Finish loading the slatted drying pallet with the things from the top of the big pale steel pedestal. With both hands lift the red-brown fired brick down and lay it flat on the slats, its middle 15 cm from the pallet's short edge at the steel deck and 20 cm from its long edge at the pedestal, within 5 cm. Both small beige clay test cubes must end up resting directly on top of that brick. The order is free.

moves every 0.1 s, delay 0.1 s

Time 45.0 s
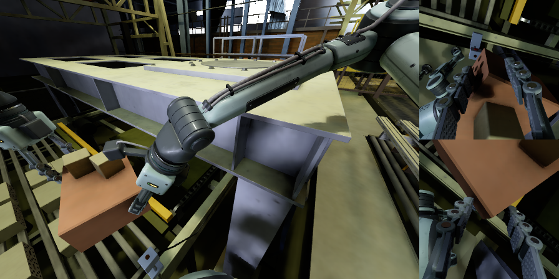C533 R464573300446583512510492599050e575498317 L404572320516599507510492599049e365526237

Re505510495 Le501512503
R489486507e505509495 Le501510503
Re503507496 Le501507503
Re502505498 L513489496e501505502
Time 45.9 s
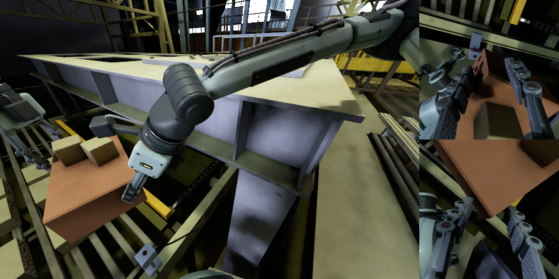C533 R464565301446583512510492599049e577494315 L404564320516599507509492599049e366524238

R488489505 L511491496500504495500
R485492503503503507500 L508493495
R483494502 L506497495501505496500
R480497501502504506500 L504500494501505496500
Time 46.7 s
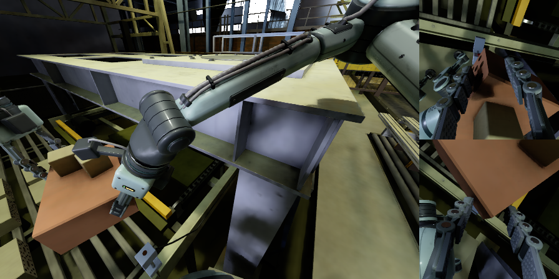C533 R456574296447583516515491598049e563496319 L397572319516599506515492599049e365527235

R475503500502505506500e475506503 L500507493500506496500
R475503500502505507500 L500507493500506496500
R475503501503505507500 L499506494500506495500
R475502501503505506500 L499506493500506495500
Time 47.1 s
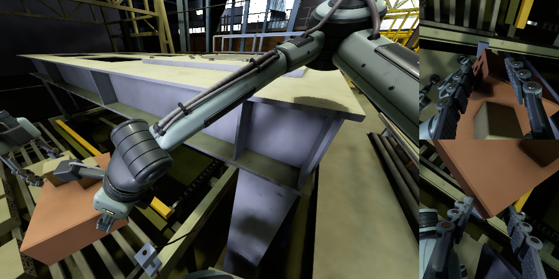C533 R450581293447583518520491598049e551499320 L392579318517599505520492598049e364529232

R475503501502505506500 L499507493500506496500
R475503502503505506500 L500507493499506496500
R475504502503505507500 L500507493499506495500
R475503503503505507500 L499506493499506495500
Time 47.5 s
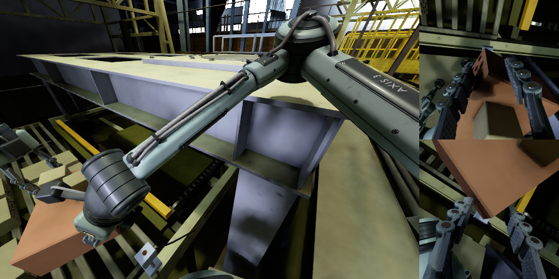C533 R443588289448583521524491597050e540505321 L386587317517598504524492597049e364530230

R475503503503505506500e478511498 L499507493499506496500
R475503503503505506500e478509497 L499507493500506496500
R475503503503506506500 L499507492499506495500
R475503503503506506500 L499507492499506495500
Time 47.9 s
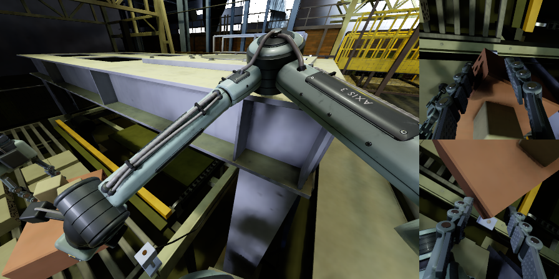C533 R436595286449583523529491595050e529510319 L381594316517598503528492596049e364532229

R475504504503506506500 L499507492499506496500
R475504504503506506500 L499508492499505496500
R475504505503506506500 L499507492499506496500
R475504505503506506500 L499508492
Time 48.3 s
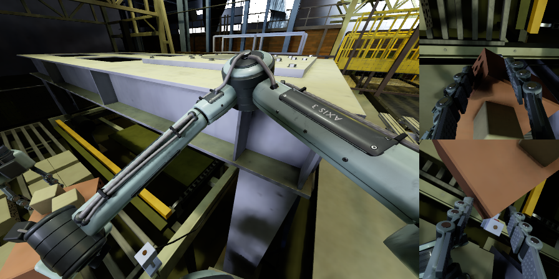C533 R430603282451584525533492594049e519517317 L376602315517599503533492594049e364533228

R475503505504506506500 L499507492498505495500
R476503505503506507500 L500507492498506495500
R478502507503506507500e489518496 L501505492
R481499508e493519498 L503502492498504496500e499498500
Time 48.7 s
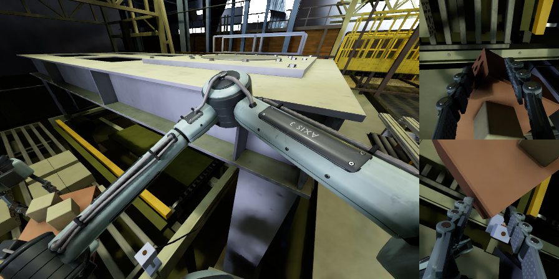C533 R423610279451583527537492593050e512524314 L371609314517598502536492593049e364535228

R483496509504505506500e496518499 L504500493498504496500
R485493511e497515499 L506496494
R487491511e501513502 L508495493
L509492494499503496500
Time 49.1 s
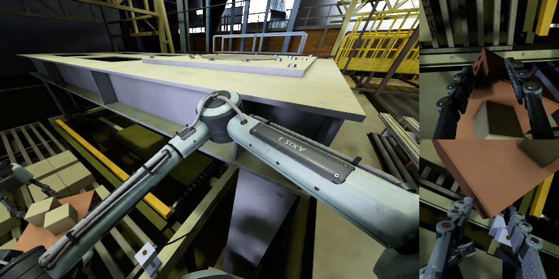C533 R421613277452583528538492592049e510532313 L369612314517599501538492592049e364534229

hold
hold
hold
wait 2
Re502500501 L511490494e500502500
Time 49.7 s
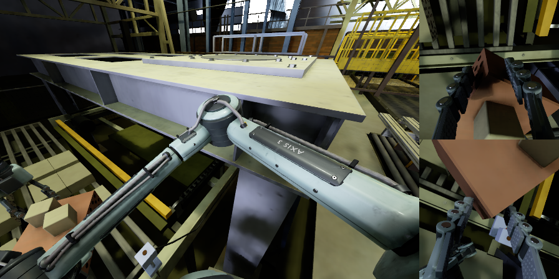C533 R421613277452583528539492592049e510532313 L369612313517599502538492592049e364534229

Re502501501 Le499504499
hold
R491487514e503502501 Le500508499
Re503504502 L510489495e500511499
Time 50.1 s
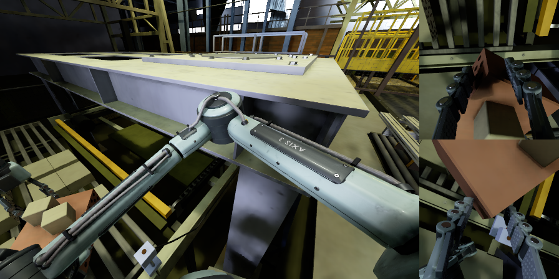C533 R421609277452583528538492592049e511530314 L369609314517599502538492592049e364533228

R491487513e503505502 L511490494498503495500e499513498
Re503504501 Le500511499
Re503506501 Le500513499
Re504506501 Le500513499
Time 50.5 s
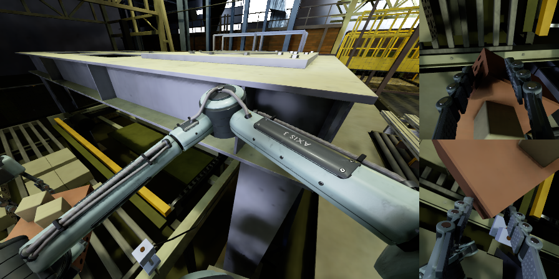C533 R421603277452583528538492592049e512527314 L369602313517599501538492592049e364533228

Re504507501 Le500515499
Re504508501 Le500517500
Re504507501 Le500516500
Re504506501 Le500514500
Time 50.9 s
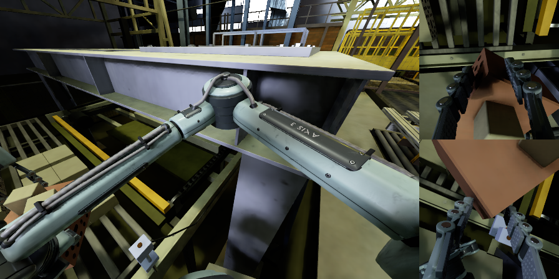C533 R421594277452583528538492592049e513522314 L369593313517599501538492592049e364531227

Re504506500 Le500513501
Re504507500 Le500514501
Re504508500 Le500516502
Re504508500 Le500515503
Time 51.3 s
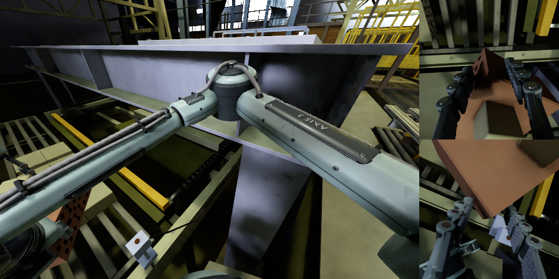C533 R421586277452583528538492592049e514518314 L369585313517599501538492592049e364530227

Re504508500 Le500515503
Re504507500 Le500514503
Re504506499 Le501512503
Re504507499 Le501514504
